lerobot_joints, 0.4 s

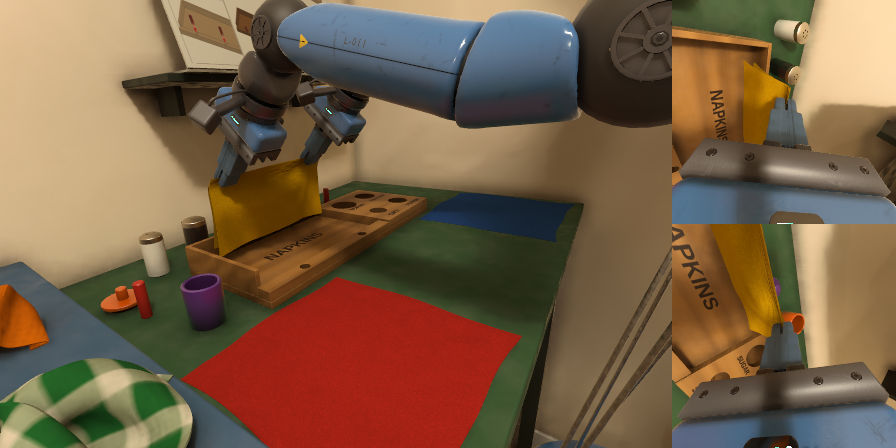R joints -31 18 84 -22 -66 123, 628 26 153, 67 1 -74, 74 0 67, 2. L joints 0 7 99 0 -64 -90, 626 215 153, 67 0 -75, 75 0 67, 2. Torso joints 741. Base. Camera 170 531 249, 59 -74 -33, -79 -61 -6
{"right_j1.pos": -31.0, "right_j2.pos": 18.0, "right_j3.pos": 83.7, "right_j4.pos": -21.9, "right_j5.pos": -65.7, "right_j6.pos": 123.3, "right_grip.pos": 2, "left_j1.pos": -0.1, "left_j2.pos": 7.1, "left_j3.pos": 98.6, "left_j4.pos": -0.2, "left_j5.pos": -63.9, "left_j6.pos": -89.9, "left_grip.pos": 2, "t1.pos": 740.8, "forward.pos": 0.0, "left.pos": 0.0, "turn_left.pos": 0.0}

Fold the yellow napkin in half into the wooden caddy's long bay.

{"right_j1.pos": -30.3, "right_j2.pos": 19.7, "right_j3.pos": 79.1, "right_j4.pos": -21.9, "right_j5.pos": -62.7, "right_j6.pos": 123.7, "right_grip.pos": 0, "left_j1.pos": 0.0, "left_j2.pos": 9.0, "left_j3.pos": 94.0, "left_j4.pos": -0.2, "left_j5.pos": -61.2, "left_j6.pos": -89.9, "left_grip.pos": 1, "t1.pos": 740.9, "forward.pos": 0.0, "left.pos": 0.0, "turn_left.pos": 0.0}
